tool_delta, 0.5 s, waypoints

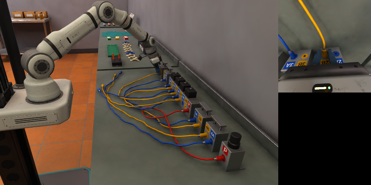R 137 483 1305, 34 94 5, -16 1 99, 24. Base. Camera 1377, 0 44 90, 100 -1 0

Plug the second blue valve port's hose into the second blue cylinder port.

R524511450496501489500
